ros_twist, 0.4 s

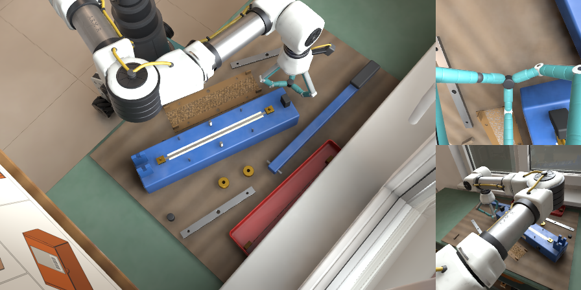R 591 -27 13, -1 4 -100, 25 -97 -5, 13, tips 0 -12 166, 11 7 167, -12 6 167. Base. Camera 818 -594 1136, -24 27 -93, 82 57 -5

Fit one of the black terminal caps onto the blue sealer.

twist: {linear: {x: 0.003, y: -0.094, z: 0.165}, angular: {x: -0.03, y: 0.00, z: 0.23}}
gripper: {position: 0.000}
thumb: {thumb_x: 0.000, thumb_y: -0.003, thumb_z: 0.004}
index: {index_x: 0.000, index_y: 0.000, index_z: 0.000}
middle: {middle_x: 0.000, middle_y: 0.000, middle_z: 0.000}
cmd_vel: {linear: {x: 0.000, y: 0.000}, angular: {z: 0.000}}
